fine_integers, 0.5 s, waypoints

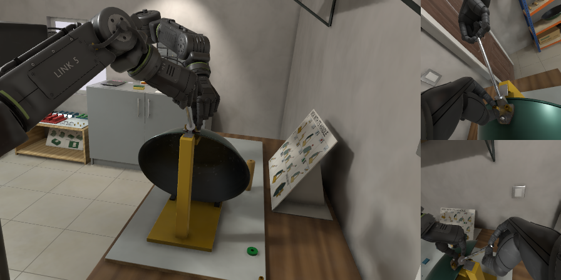R 525 -15 403, 0 72 -70, 100 -1 -1, 0, tips 15 30 90, 16 46 92, 5 37 56, -8 35 50, -18 34 45. L 535 99 317, 0 0 -100, -53 85 0, 0, tips 12 -30 104, 13 -49 106, 5 -38 53, -8 -34 48, -18 -34 43. Base. Camera 661 -631 538, -12 94 -33, 99 15 8
52451,-1488,40309,-17645,-17308,-7354,0,1492,2971,8997,1606,4607,9170,537,3721,5599,-834,3485,4995,-1778,3427,4512,53518,9930,31679,8726,-30161,53,37,1220,-3016,10412,1325,-4858,10560,536,-3770,5312,-810,-3424,4804,-1807,-3432,4318,0,0,0

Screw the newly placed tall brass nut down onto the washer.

52430,-1491,40309,-17639,-17309,-7356,47,1480,3272,8885,1564,4354,9090,535,3729,5599,-843,3494,4982,-1738,3430,4501,53532,9992,31747,14198,-28038,-44,426,1211,-2758,10417,1314,-5125,10577,536,-3663,5425,-810,-3309,4911,-1803,-3317,4296,3,-1,-2
